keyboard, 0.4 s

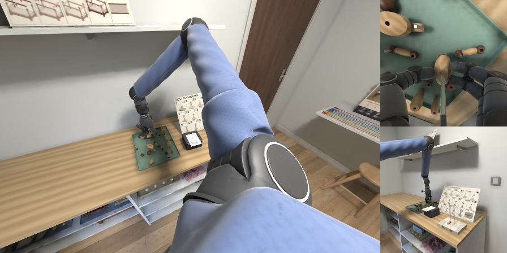R -308 682 708, 0 100 2, -82 -1 57, 27, tips 0 -28 158, 15 22 161, -15 22 160. Base. Head -56 40. Camera 723, 0 65 76, 100 0 0

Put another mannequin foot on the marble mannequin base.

> a1 f14 w1 i1 x15 thumb 0 -6 2 index 0 5 2 middle 0 5 2
